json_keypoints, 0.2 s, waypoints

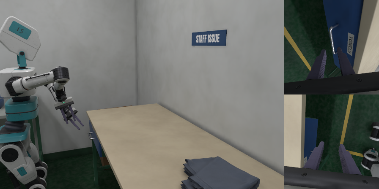R 357 -107 901, 26 0 -97, -97 0 -26, 44. L 440 165 751, 55 -45 -71, 79 0 61, 32. Base. Camera 306 -1814 1441, 33 92 -21, 94 -34 -2
{"right": {"points": [325.4, -106.9, 1016.9, 387.4, -106.6, 909.3, 325.9, -106.9, 892.7]}, "left": {"points": [374.9, 219.0, 836.3, 460.9, 165.4, 767.0, 419.8, 165.2, 735.4]}, "base": [0.0, 0.0, 0.000]}

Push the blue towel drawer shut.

{"right": {"points": [325.3, -106.9, 1017.0, 387.3, -106.6, 909.4, 325.9, -106.9, 892.8]}, "left": {"points": [362.1, 224.6, 857.1, 444.9, 174.2, 781.7, 402.0, 174.1, 752.5]}, "base": [-0.1, 0.0, 0.000]}
